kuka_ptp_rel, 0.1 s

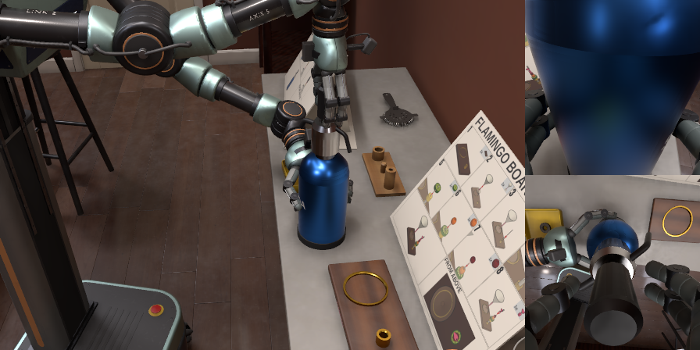R joints 73 -17 37 -6 -110 81, 672 -63 306, 0 0 -100, 40 -92 0, 62, tips 0 -41 145, 12 39 147, -12 39 146. L joints 36 -9 35 78 -52 -13, 673 -60 93, 45 -86 -26, -89 -46 0, 92, tips 0 56 146, 12 -53 147, -12 -53 147. Torso joints 796. Base. Camera 747 -962 815, -17 79 -59, 98 19 -3

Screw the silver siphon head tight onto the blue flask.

R: PTP_REL {A1 -0.27, A2 0.00, A3 0.61, A4 -0.08, A5 -0.33, A6 -11.39}
R: GRIP(62.4)
L: GRIP(77.5)
